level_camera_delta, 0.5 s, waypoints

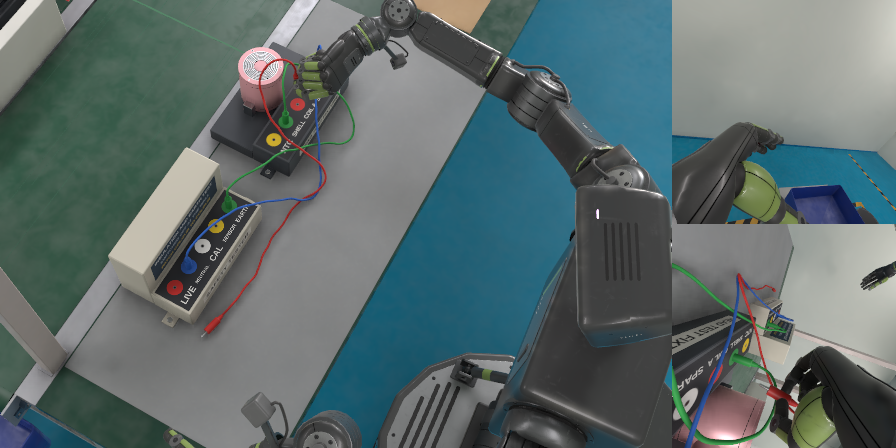R -31 1401 951, -92 37 11, -14 -6 -99, 0, tips 19 35 106, 19 56 108, 6 45 62, -10 43 56, -22 42 51. L -179 1081 178, -80 52 31, 41 8 91, 96, tips 15 12 123, 21 -106 124, 4 -106 125, -13 -107 122, -28 -104 102. Base. Camera 1546, 3 90 43, 100 -3 0

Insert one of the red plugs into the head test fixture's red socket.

R511517501500500501499t501512494i503488492m500500500r500500500l500500500 L501500500500500500500 B500500500
